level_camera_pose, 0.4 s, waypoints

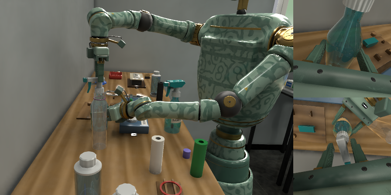R -170 208 856, 0 100 1, 39 1 -92, 40. L -165 351 855, -84 29 45, 47 -1 88, 69. Base. Camera 427, 2 31 95, 100 -7 0
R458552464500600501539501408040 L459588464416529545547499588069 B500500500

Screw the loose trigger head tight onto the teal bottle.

R458552464500600501538501408040 L459588464416530545547499588064
